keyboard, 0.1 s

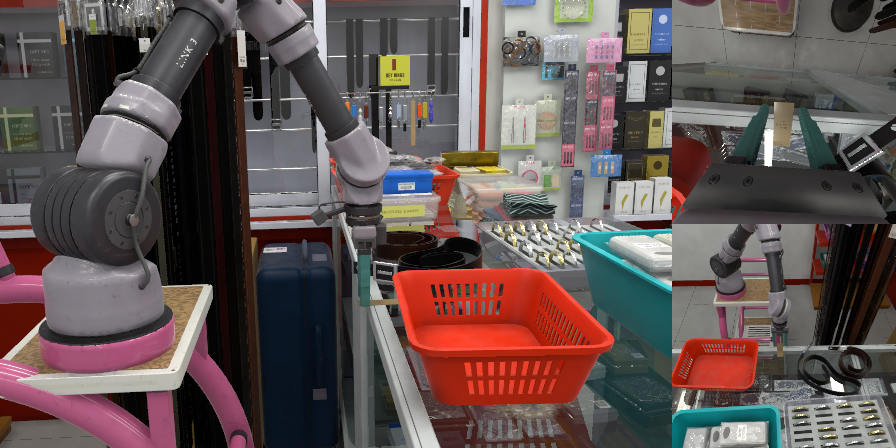R 43 403 1208, 0 100 0, -4 0 100, 44. Camera 419, 0 22 98, 100 2 0

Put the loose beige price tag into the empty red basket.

-
